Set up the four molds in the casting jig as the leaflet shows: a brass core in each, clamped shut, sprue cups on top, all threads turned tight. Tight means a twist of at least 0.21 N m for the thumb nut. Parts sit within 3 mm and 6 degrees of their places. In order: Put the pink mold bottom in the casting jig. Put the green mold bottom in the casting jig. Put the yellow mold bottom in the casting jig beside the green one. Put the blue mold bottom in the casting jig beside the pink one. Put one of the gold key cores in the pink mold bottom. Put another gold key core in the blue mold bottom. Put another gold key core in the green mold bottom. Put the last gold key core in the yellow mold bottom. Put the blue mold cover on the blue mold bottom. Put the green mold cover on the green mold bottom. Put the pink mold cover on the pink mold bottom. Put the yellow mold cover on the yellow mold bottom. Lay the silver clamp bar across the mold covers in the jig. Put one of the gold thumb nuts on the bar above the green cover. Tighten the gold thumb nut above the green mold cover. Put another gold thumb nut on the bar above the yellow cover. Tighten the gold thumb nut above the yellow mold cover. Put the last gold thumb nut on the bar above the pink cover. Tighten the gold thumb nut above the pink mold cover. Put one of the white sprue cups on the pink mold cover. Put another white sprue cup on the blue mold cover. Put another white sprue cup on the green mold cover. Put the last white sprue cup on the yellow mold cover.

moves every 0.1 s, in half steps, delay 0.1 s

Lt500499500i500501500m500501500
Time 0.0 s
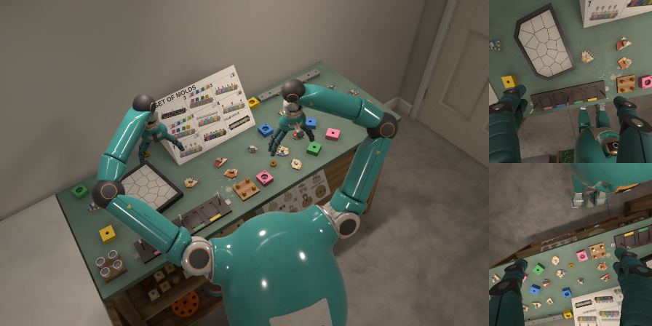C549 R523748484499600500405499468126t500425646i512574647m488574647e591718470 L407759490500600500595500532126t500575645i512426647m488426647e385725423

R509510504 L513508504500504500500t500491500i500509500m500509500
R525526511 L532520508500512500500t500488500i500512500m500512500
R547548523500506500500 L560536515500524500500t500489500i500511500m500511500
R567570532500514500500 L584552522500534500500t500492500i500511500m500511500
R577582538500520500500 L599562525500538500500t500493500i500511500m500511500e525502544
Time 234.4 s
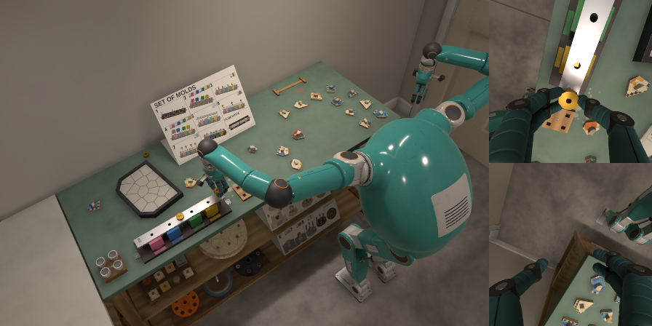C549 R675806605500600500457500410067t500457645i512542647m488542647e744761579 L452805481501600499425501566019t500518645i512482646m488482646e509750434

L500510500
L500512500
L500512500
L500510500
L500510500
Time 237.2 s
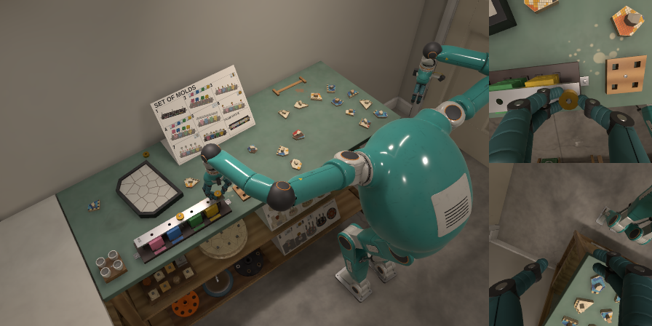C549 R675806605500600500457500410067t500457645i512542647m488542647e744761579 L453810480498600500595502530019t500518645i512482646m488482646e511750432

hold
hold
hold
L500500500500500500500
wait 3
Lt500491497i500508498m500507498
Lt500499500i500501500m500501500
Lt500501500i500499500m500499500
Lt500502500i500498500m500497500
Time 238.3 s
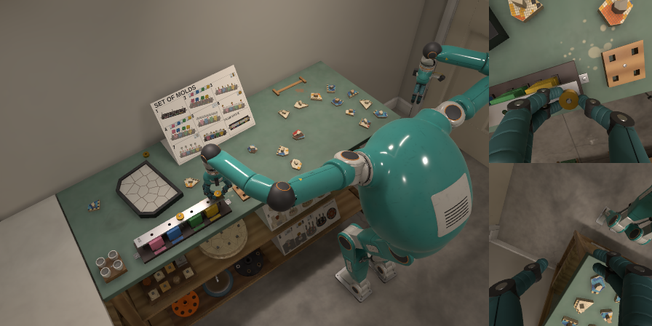C549 R675806605500600500457500410067t500457645i512542647m488542647e744761579 L453809480498600500597501524022t500520646i512480647m488481646e511750432

Lt500503500i500497500m500496500
Lt500507500i500494500m500493500
Lt500512500i500488500m500489500
Li500491500m500492500
Lt500506500
hold
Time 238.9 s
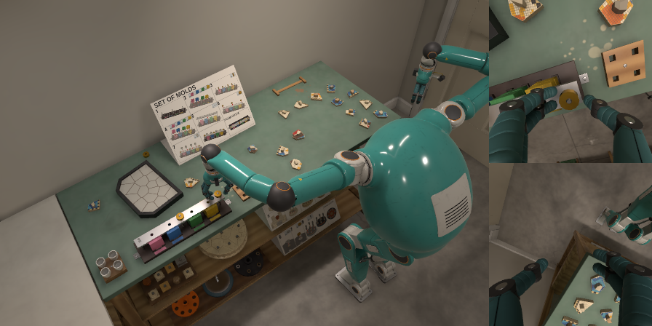C549 R675806605500600500457500410067t500457645i512542647m488542647e744761579 L453810480498600500597501524044t500531646i512470647m488470646e511750432

hold
hold
L485500499500500498500
L475500495499498496500
L479500478500490498500
L486500460500482500500
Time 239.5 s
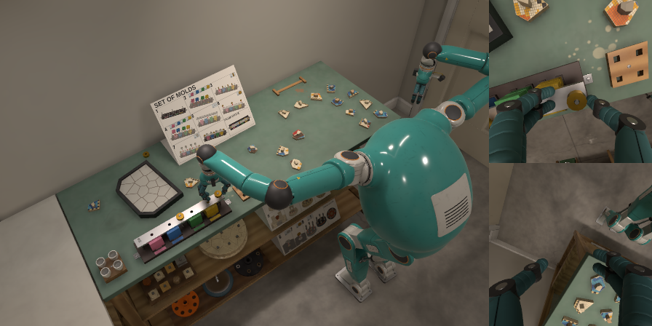C549 R675806605500600500457500410067t500457645i512542647m488542647e744761579 L449810479500600500596500527048t500534646i512469647m488469646e509751434

L475500458500478500500
L462500471500478500500t500495499
L456502494500480502500t500493499
L459500518500478502500t500492498
L477500539500478500500t500495499
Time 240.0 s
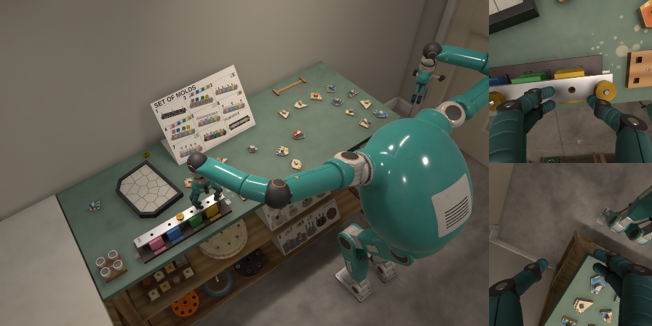C549 R675806605500600500457500410067t500457645i512542647m488542647e744761579 L441810473500600501589499545043t500530645i512469647m488469646e507752438

L498500543498478500500
L521500533498478502500t500501500
L537500521500478502500t500503501
L544500504500478500500t500504501
L546502487500480498500t500505501
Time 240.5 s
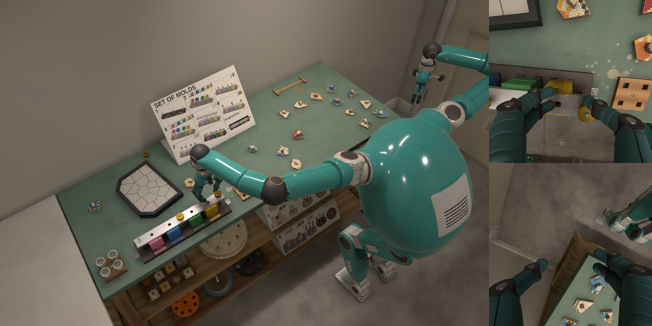C549 R675806605500600500457500410067t500457645i512542647m488542647e744761579 L446810481499600500578500563043t500529645i512469647m488469646e507751437

L536502464500480498500t500504501
L519500451500478500500t500502500e526496466
L497500452500478500500
L477500458500480500500t500497500
L464500474500480500500t500494500
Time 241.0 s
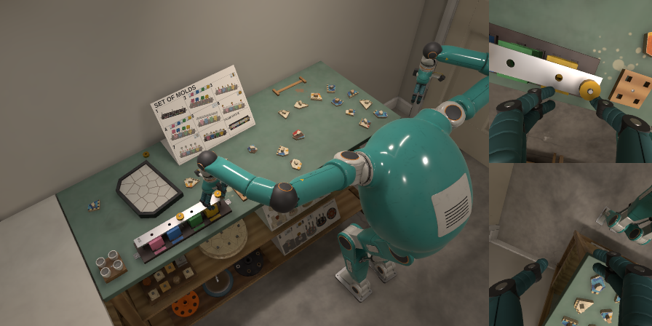C549 R675806605500600500457500410067t500457645i512542647m488542647e744761579 L450810470500600499564500577054t500540646i512469647m488469646e513750430

L454500495502478502500t500491499
L455502521503476504500t500490499
L466502545500474502500t500494499
L497502545498476500500
L522500540500478500500t500502500
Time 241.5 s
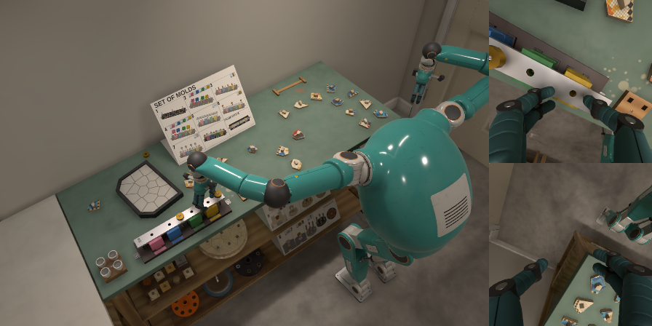C549 R675806605500600500457500410067t500457645i512542647m488542647e744761579 L443810475500600500548500588041t500528645i512469647m488469646e508751436

L539498523500478500500t500504501
L547500509500478500500t500506501
L548500486500478500500t500505501
L539500468502480500500t500502500e533494461
L520500455502480498500
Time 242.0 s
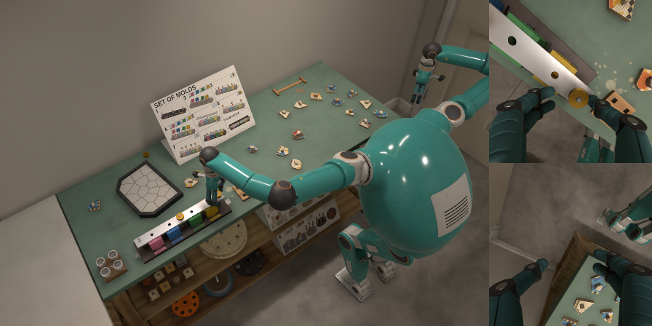C549 R675806605500600500457500410067t500457645i512542647m488542647e744761579 L454810475499600500528500596049t500535646i512469647m488469646e514749429

L499500453500478498500t500498499
L480500461500478500500t500496499
L462500473500478502500t500492499
L448500496500476502500t500491499
L445502523501472504500t500495500
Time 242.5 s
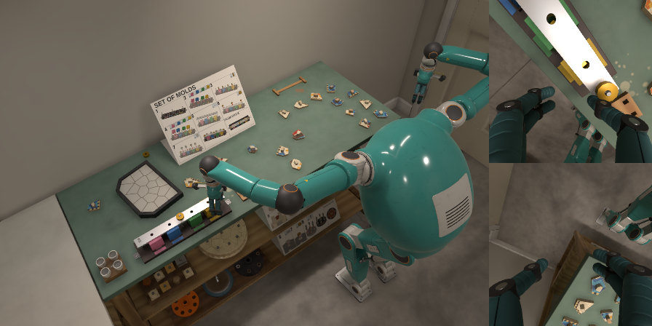C549 R676806605500600500457500410067t500457645i512542647m488542647e744761579 L450809467500600500510499600044t500530645i512469647m488469646e514749429

L477504539498476500500
L503498544500478500500t500502501
L522498540500478500500t500504501
L537500533500480502500t500505501
L547500513500480500500t500505500
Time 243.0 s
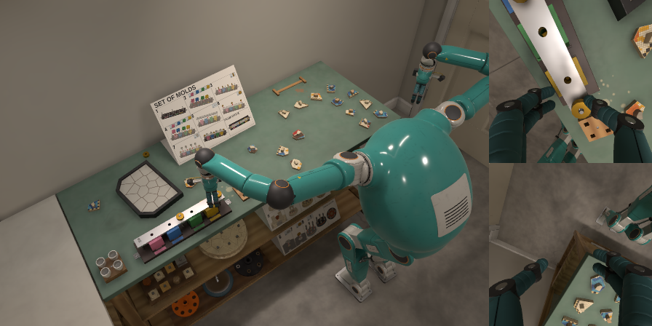C549 R675806605500600500457500410067t500457645i512542647m488542647e744761579 L451810478500600500488500599045t500532646i512469647m488469646e511749432

L549498488500480500500e528494468
L537500470500480500500e530496466
L520500459500478498500
L498500460502478498500t500497500
L478500462500478500500t500494500
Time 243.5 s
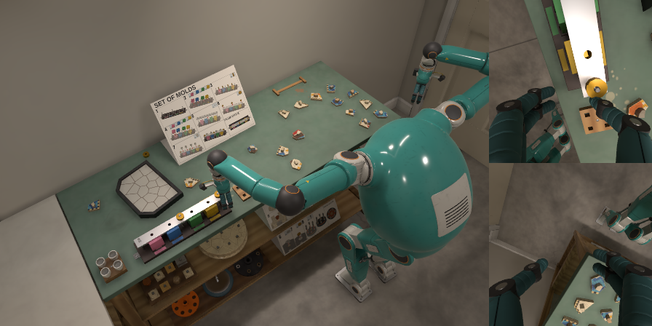C549 R675806605500600500457500410067t500457645i512542647m488542647e744761579 L460810472501600501470500595051t500537646i512469647m488469646e518747425

L458500472498476502500
L440502483499470504500t500491499
L430502498497464507500
L492508491500502500500t500498499i500499500m500498500 B500500500
Lt500511502
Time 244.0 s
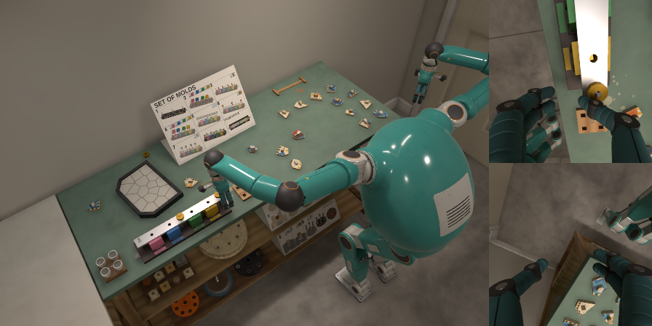C549 R676806605500600500457500410067t500457645i512542647m488542647e744761579 L458810471503600501464501593035t500521643i512469647m488469646e517747427

Lt500513502
Lt500512502
Lt500513502
Li500501500m500501500
L495498503501500504500t500511502
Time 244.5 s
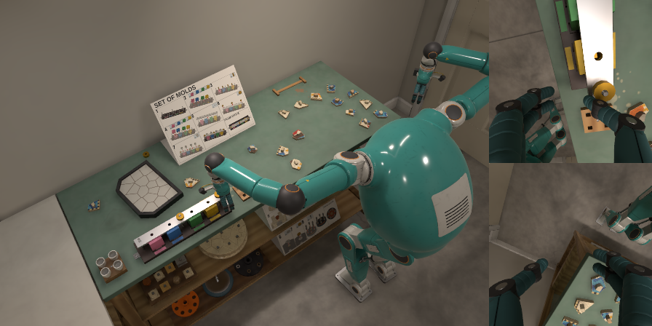C549 R676806605500600500457500410067t500457645i512542647m488542647e744761579 L460810471505600501465501594043t500529645i512468647m488468646e518747426

L498488502500500508500t500511502
L498474502500500508500t500511501
L498464500499500504500
L475468527
L444486568t500499500
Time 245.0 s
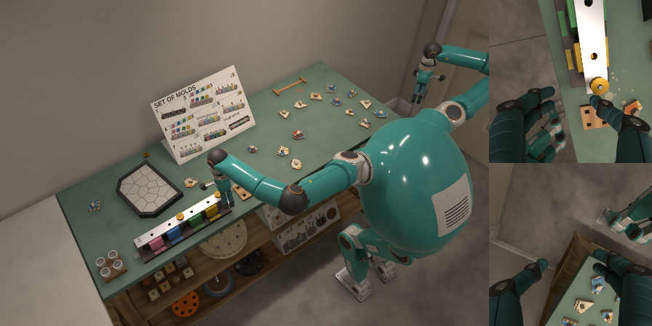C549 R676806605500600500457500410067t500457645i512542647m488542647e745761579 L458804473500600500465500594054t500540646i512469647m488468646e517746427

L445502570t500494500
L474508534t500493500
L496510503
L502520498
L500526500
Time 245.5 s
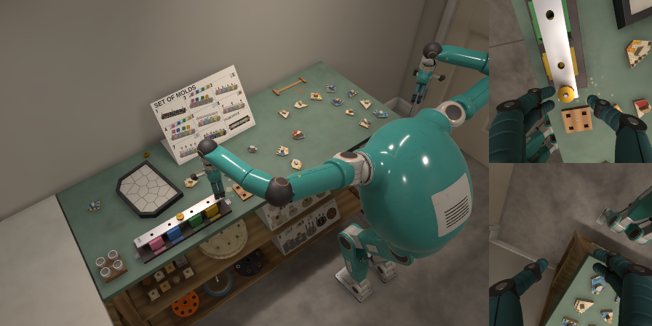C549 R676806605500600500457500410067t500457645i512542647m488542647e745761579 L452806482500600500466500594047t500533646i512469647m488469646e510749435

L498524500
L500514498
hold
L500500500
hold
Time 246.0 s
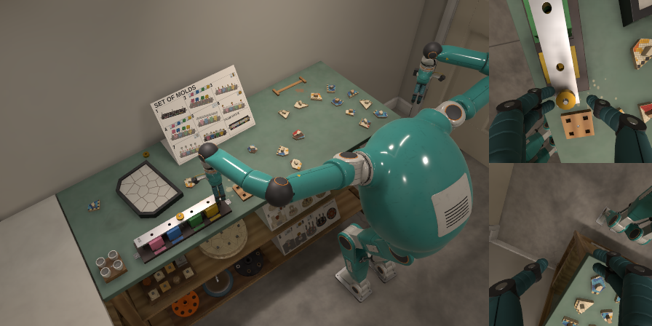C549 R676806605500600500457500410067t500457645i512542647m488542647e745761579 L451810482500600500466500594047t500533646i512469647m488469646e510749435

hold
L504500491
L510500478e513500481
L522500477500494500500
L538500486500488500500
L542500484500484500500
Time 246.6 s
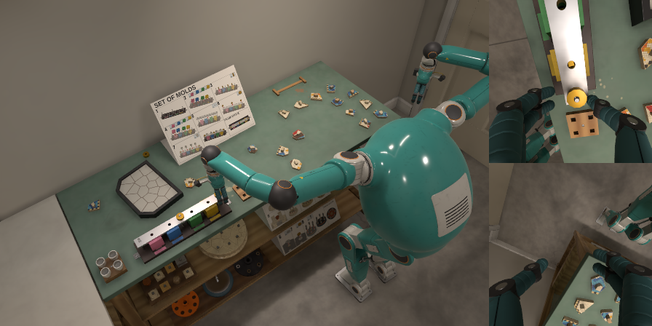C549 R675806605500600500457500410067t500457645i512542647m488542647e745761579 L456810478500600500461500592048t500534646i512469647m488469646e514748430

L535500471500482500500t500498499
L517500460500480500500
L495500456500480498500t500495499
L473500465500480500500t500495499
L450500473498476502500t500496499
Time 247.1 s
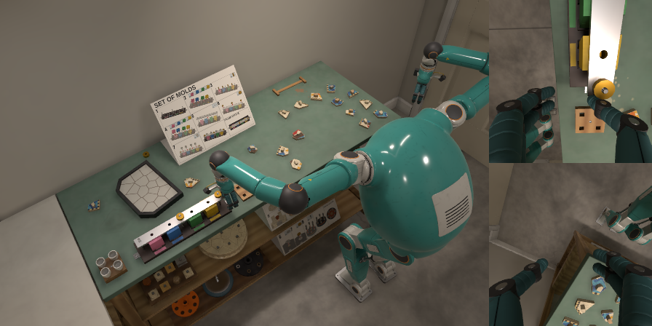C549 R676806605500600500457500410067t500457645i512542647m488542647e745761579 L460809470500600500447500585043t500529645i512469647m488469646e520745425

L456504507500478500500
L468502533500480500500t500502501
L485500546500482500500t500504501
L502500553500482500500t500506502
L526500548500484500500t500506501e493508505
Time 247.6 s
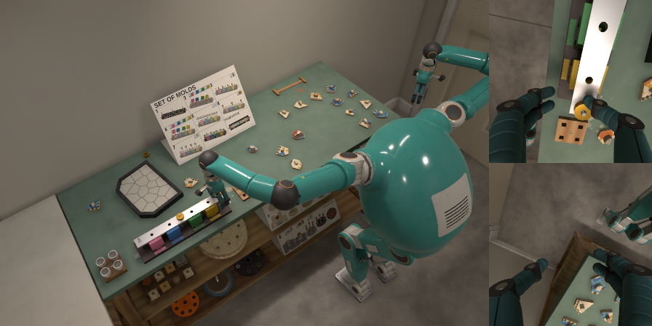C549 R675806605500600500457500410067t500457645i512542647m488542647e744761579 L452810476500600500431500572045t500531645i512469647m488469646e513747432

L543500532500484500500t500503501
L546498507500482500500
L542500486500482500500t500499500
L531500471500482500500
L515500460500482498500t500496499
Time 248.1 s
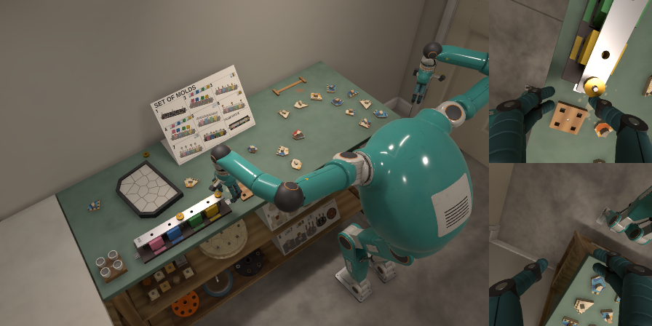C549 R676806605500600500457500410067t500457645i512542647m488542647e745761579 L464810478499600500420499560050t500536646i512469647m488469646e518745426

L490500459500480498500t500495499
L466502462500478500500
L457502488500480500500
L454502513500480500500t500504501
L464500536500482500500
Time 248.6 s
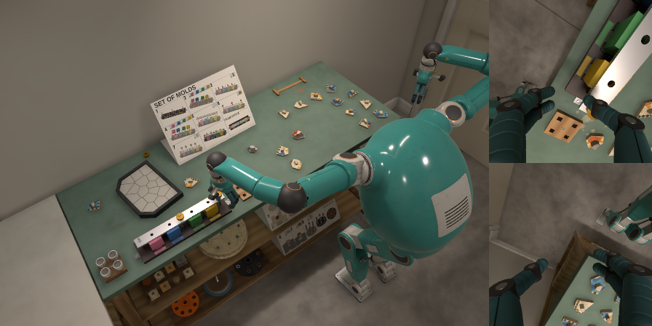C549 R675806605500600500457500410067t500457645i512542647m488542647e744761579 L457810472500600500410500544041t500527645i512469647m488469646e517745428

L480500551500482500500t500506501
L503500556500484500500t500506501
L526500548500484500500
L540500527500482500500t500501500e508500488
L548500507500482500500t500499500
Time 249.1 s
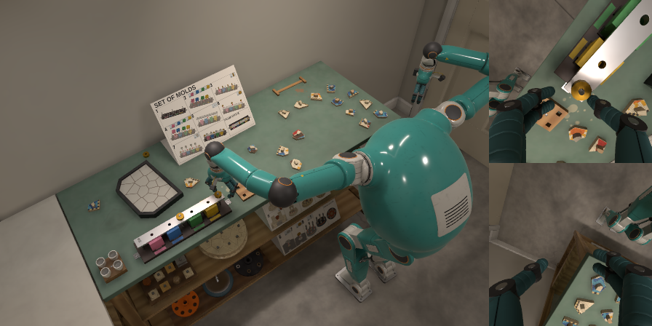C549 R676806605500600500457500410067t500457645i512542647m488542647e745761579 L460810484500600500404500528048t500534646i512469647m488469646e513747432

L540500486502482500500t500498500
L527502470502482500500
L507500462500482500500
L484500458500482500500
L464502472500480498500t500501500
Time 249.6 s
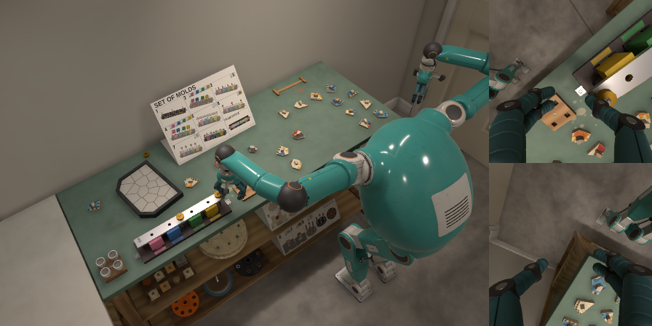C549 R676806605500600500457500410067t500457645i512542647m488542647e745761579 L465810477500600500401499512043t500529645i512469647m488469646e520744426

L452502493500480498500t500503500
L451502518500482500500t500505500
L459500541500482502500t500508501
L467500541500488502500t500507501
L472500522500496500500
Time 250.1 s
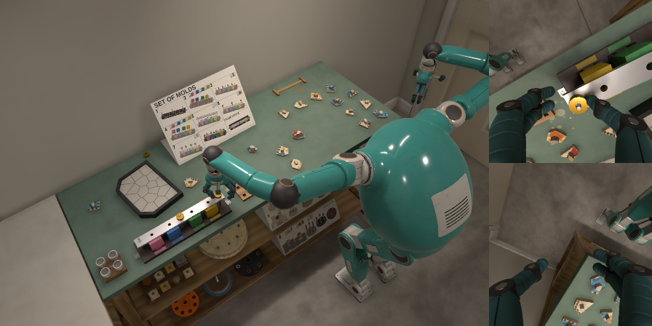C549 R675806605500600500457500410067t500457645i512542647m488542647e745761579 L454810480500600500400500494048t500534646i512469647m488469646e512747433

L478500504t500499500
Lt500498500
hold
hold
Lt500499500i500501500
L500502498t500495500i500505500m500505500
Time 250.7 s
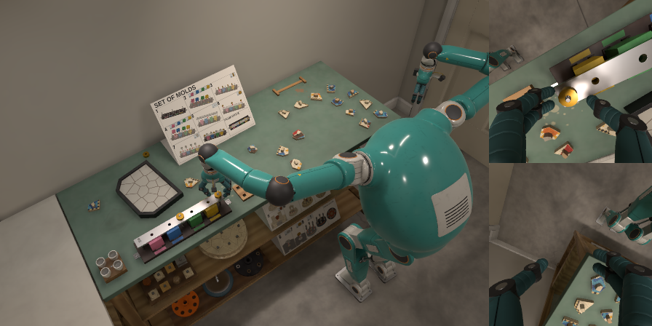C549 R676806605500600500457500410067t500457645i512542647m488542647e745761579 L451810481500600500400500494047t500533646i512469647m488469646e510748435

L502502498
L502502500t500495500i500505500
Lt500495500i500505500m500505500
Lt500495500i500505500m500505500
Lt500495500i500505500
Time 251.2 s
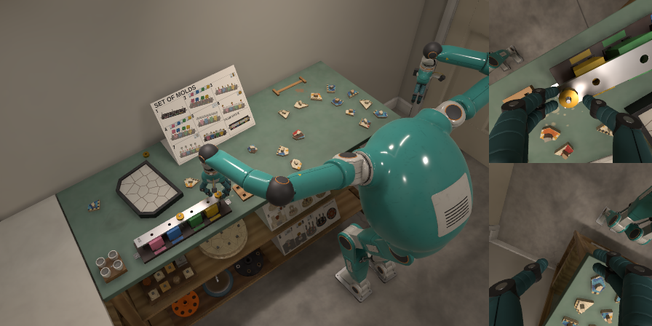C549 R676806605500600500457500410067t500457645i512542647m488542647e745761579 L451810481500600500400500494032t500525646i512476647m488475646e511747435

Lt500495500i500505500m500505500
Lt500495500i500502500m500504500
Lt500495500i500500499m500504500
Lt500495500m500504500
Lt500499500m500504500
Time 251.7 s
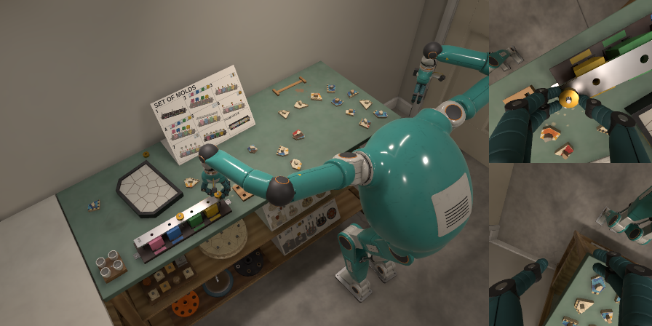C549 R676806605500600500457500410067t500457645i512542647m488542647e745761579 L451810481500600500400500494022t500518646i512477646m488481647e511747435

Lt500499499m500499500
Lt500490496i500508498m500506498
Lt500480492i500515496m500514495
L500500500500504500500t500474487i500520493m500519492
L502500500500516500500t500476488
L502498498500530500500t500476488i500520493m500518493
L502498498500538500500
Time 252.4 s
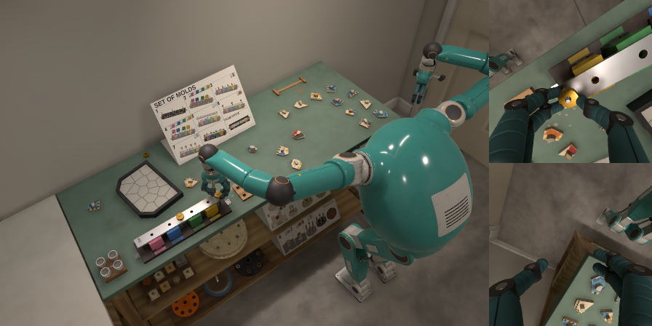C549 R675806605500600500457500410067t500457645i512542647m488542647e745761579 L451811481500600500400500507018t500516645i512479646m488483646e510747435

L502498498500538500500e499506496
L502498498500538500500
L500498498500540500500
L500498498500540502500
L500498498500538502500
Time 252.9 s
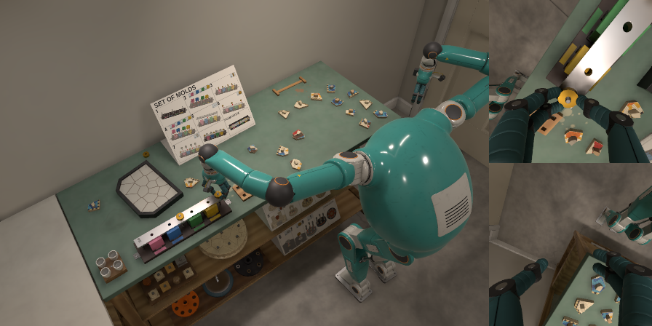C549 R676806605500600500457500410067t500457645i512542647m488542647e745761579 L452810481500600500409500542018t500516645i512479646m488484646e510748434

L500498498500538500500
L500498498500538500500
L500498498500528502500
L498498498500518502500
L498498498500516500500
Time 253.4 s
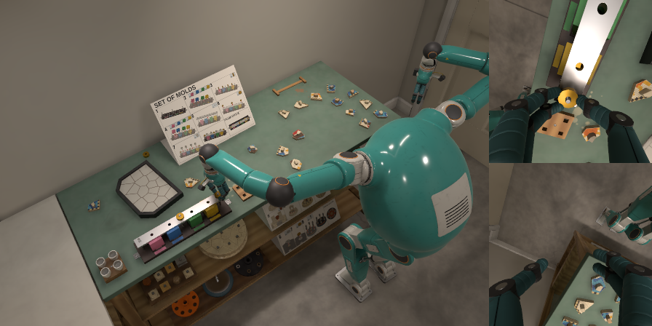C549 R676806605500600500457500410067t500457645i512542647m488542647e745761579 L452811481500600500424500565018t500516645i512478646m488484646e510748434

L498498498500514500500
L498498498500514502500
L497498496500514502500
L497498496500514500500
L498498498500514500500
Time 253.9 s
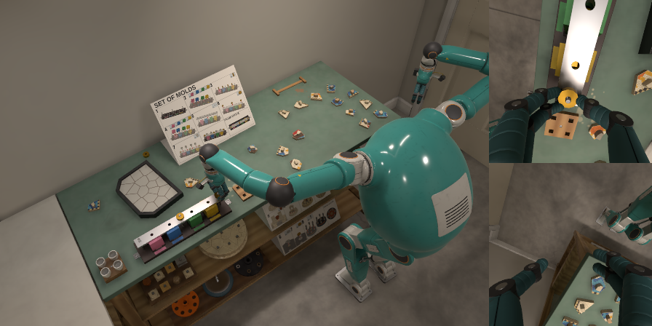C549 R676806605500600500457500410067t500457645i512542647m488542647e745761579 L452810481501600500433500574018t500516645i512478646m488484646e510748434

L498498498500514502500
L497498496500514502500
L497498496500514500500
L495498497500514500500
L496498499500516502500
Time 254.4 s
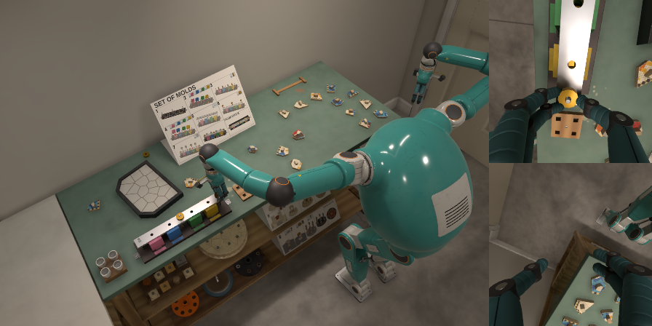C549 R676806605500600500457500410067t500457645i512542647m488542647e745761579 L452810481501600500442500582018t500516645i512478646m488484646e510748434

L498498498500516502500
L497498496500514502500
L495498497500514500500
L495498497500514500500
L495498497500514502500
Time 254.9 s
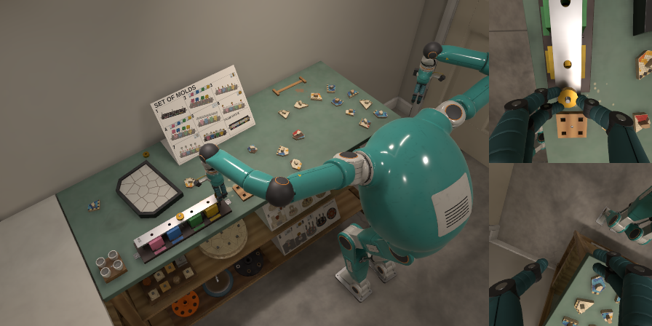C549 R676806605500600500457500410067t500457645i512542647m488542647e745761579 L452810481501600500453500588017t500516645i512478646m488484646e510748435

L495498497500516502500
L500500500500498500500
hold
hold
hold
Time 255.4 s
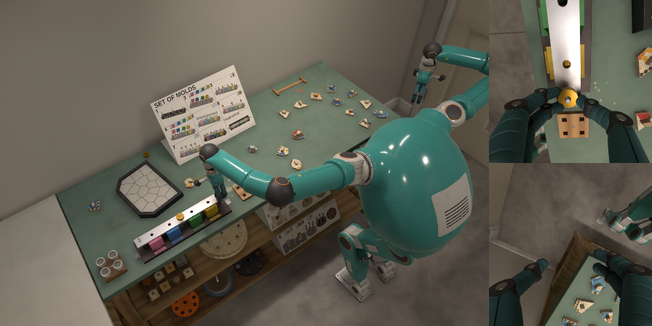C549 R676806605500600500457500410067t500457645i512542647m488542647e745761579 L452810481501600500453500589019t500517645i512477647m488484646e510748434

Li500521492m500516493
Lt500483493i500515495m500511496
Lt500495498i500505499m500503499
Lt500501500i500499500m500499500
Lt500502500i500498500m500498500
Lt500503500i500497500m500497500
Lt500505500i500496500m500495500
Lt500510500i500493500m500490500
Lt500508500i500496500m500490500
Li500499500m500494500
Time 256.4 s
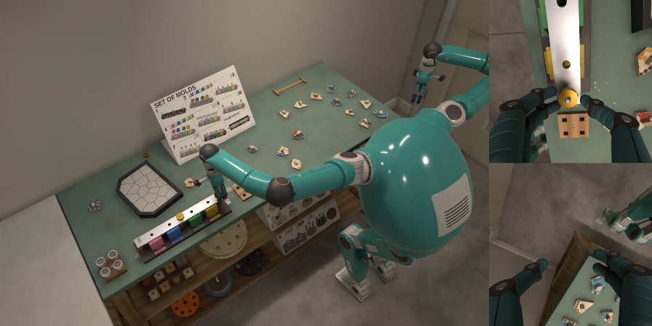C549 R676806605500600500457500410067t500457645i512542647m488542647e745761579 L452810481500600500454500589037t500526645i512470647m488475646e510748434

Li500503500m500498500
hold
Li500502500
hold
hold
L500478500
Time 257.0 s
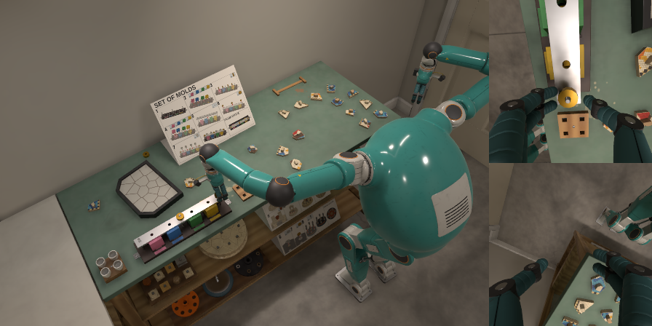C549 R676806605500600500457500410067t500457645i512542647m488542647e745761579 L452810481501600500454500589038t500528645i512473647m488472646e510748434

L502456502500494500500
L515456513500466500500
L528468527500436498500
L536486536500424498500
L538502539500422500500
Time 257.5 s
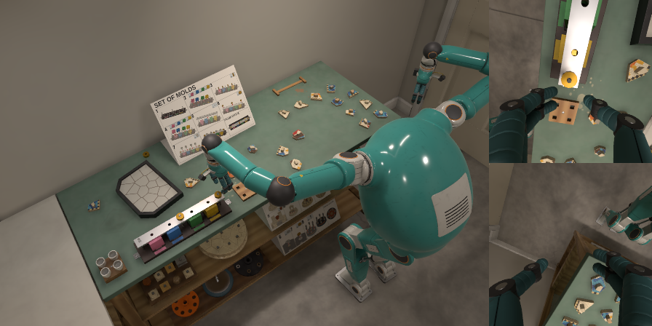C549 R676806605500600500457500410067t500457645i512542647m488542647e745761579 L458802487501600500423500564038t500528645i512473647m488472646e511747434

L541508541500422500500e498502500
L543508542500422498500e495506503
L543508542500420498500
L541508541500420500500
L541508541500422500500
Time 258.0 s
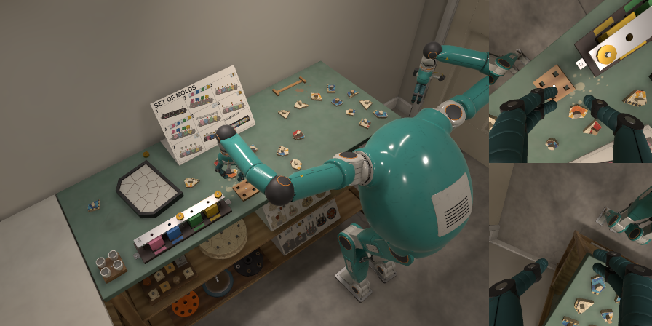C549 R676806605500600500457500410067t500457645i512542647m488542647e745761579 L469804498500600500400500493038t500528645i512473647m488472646e510747435

L541508541500428498500
L538508539500450498500
L536506536500476500500
L520502520
L505500507
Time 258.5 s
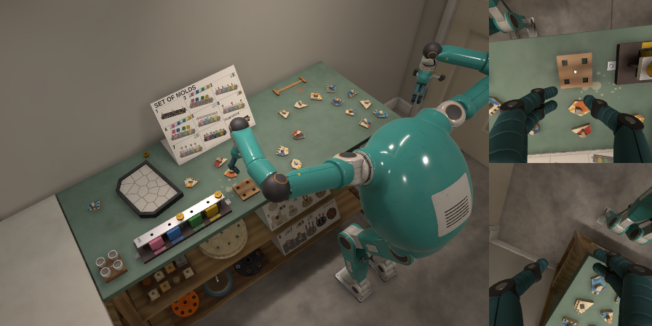C549 R676806605500600500457500410067t500457645i512542647m488542647e745761579 L479805507500600500410500456038t500528645i512473647m488472646e508748438

hold
hold
hold
B500503498
B499508494
B498514490
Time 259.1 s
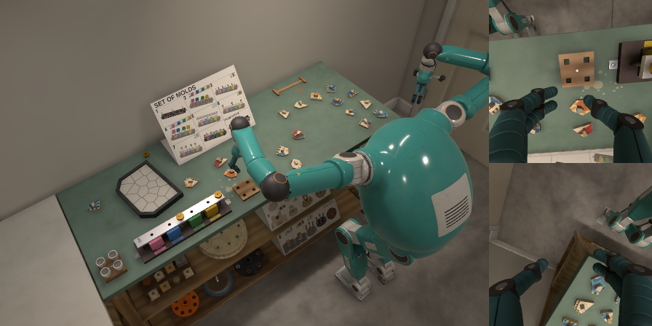C549 R676806604500600500456500410067t500457645i512542647m488542647e744761577 L478805508500600500410500457038t500528645i512473647m488472646e506748439

B497519486
B496523482
B495527479
B495531477
B495533475
